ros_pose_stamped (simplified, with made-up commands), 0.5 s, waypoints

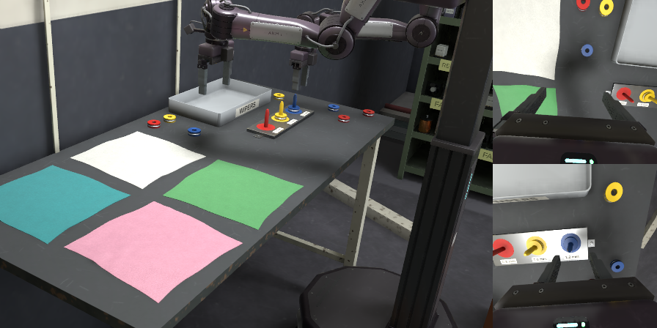R 449 -155 105, 0 0 -100, 0 -100 0, 56. L 522 267 184, 0 0 -100, 0 -100 0, 110. Base. Camera -303 1568 671, 43 -80 -43, -86 -51 8
right_pose: {position: {x: 0.4489, y: -0.1552, z: 0.1055}, orientation: {x: -1.000, y: -0.001, z: 0.000, w: 0.001}}
right_gripper: {position: 0.0563}
left_pose: {position: {x: 0.5225, y: 0.2666, z: 0.1844}, orientation: {x: 1.000, y: 0.000, z: -0.001, w: 0.000}}
left_gripper: {position: 0.1100}
base: {forward: 0.0000, left: 0.0000, turn_left: 0.000}

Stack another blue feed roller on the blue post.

right_pose: {position: {x: 0.3798, y: -0.2618, z: 0.0989}, orientation: {x: -1.000, y: 0.004, z: 0.002, w: 0.001}}
left_pose: {position: {x: 0.5222, y: 0.2659, z: 0.1848}, orientation: {x: 1.000, y: 0.000, z: 0.000, w: 0.000}}
base: {forward: -0.0002, left: 0.0002, turn_left: 0.000}
